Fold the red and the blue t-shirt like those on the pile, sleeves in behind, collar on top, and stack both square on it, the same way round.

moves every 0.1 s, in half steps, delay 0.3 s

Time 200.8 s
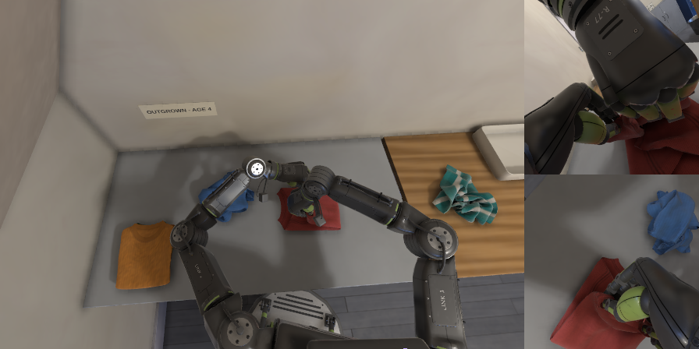C562 R540709324548588499412548501000t514538624i520553626m503553626r487547621l473549609e601655288 L540710348548588501412548499001t515461625i522445627m504444627r487453622l472451609e446695298

R492516499502500496500 L492518499
R497508497 L496508498
R501502498500500500500
hold
hold
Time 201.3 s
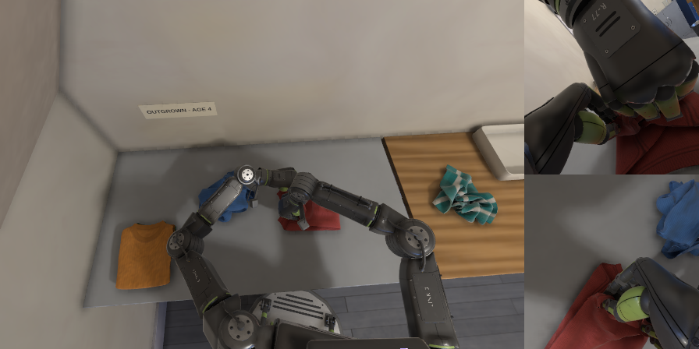C562 R535717324553585499415553501000t514538624i520553626m503553626r487547621l473549609e594661290 L535719348553585501415553499001t515460625i522445627m504444627r487453622l472451609e443700293

hold
hold
R502496496
L503496499
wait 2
R503498499
hold
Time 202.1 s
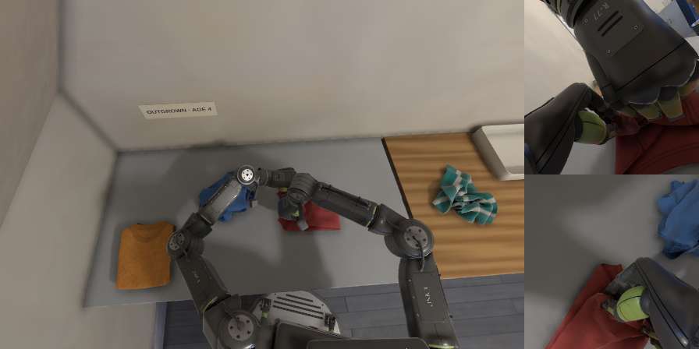C562 R534718324553585499415553501000t514538624i520553626m503553626r487547621l473549609e594661290 L535719348553585501415553499001t515460625i522445627m504444627r487453622l472451609e443700293

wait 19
R497500497501500498500 L497500497501500498500
R495502496500500496500 L493502497500500496500
R492502494500500496500 L488502497
R492504494500498496500e478512502 L488504497502502496500
R492504494500498494500e478514500 L489504495502502496500
R493502497e480514500 L493504497
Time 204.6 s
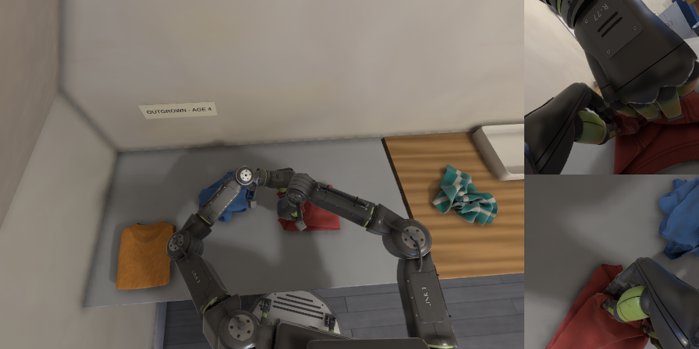C562 R534718324555584499416555501000t514538624i520553626m503553626r487547621l473549609e592661290 L534720348555584501416555499001t515460625i522445627m504444627r487453622l472451609e442701293

R497500497e488510502 L496498498
hold
hold
L501498498
hold
